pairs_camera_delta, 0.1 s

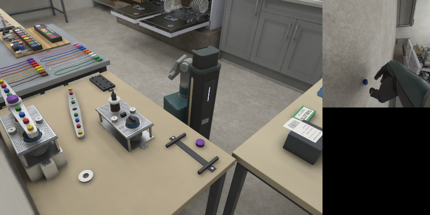R 100 113 2197, 54 28 79, -66 -44 61, 14, tips 15 26 124, 15 67 125, 6 43 75, -9 40 66, -22 39 60. Base. Camera 1458, -1 -80 -60

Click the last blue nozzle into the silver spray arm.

position x=-1 y=+16 z=+7 rotation rx=+0.0 ry=-0.2 rz=-0.1 grip=-1 thumb thumb_x=+0 thumb_y=+0 thumb_z=+0 index index_x=+0 index_y=+0 index_z=+0 middle middle_x=+0 middle_y=+0 middle_z=+0 ring ring_x=+0 ring_y=+0 ring_z=+0 little little_x=+0 little_y=+0 little_z=+0 | base forward=+0 left=+0 turn_left=+0.0
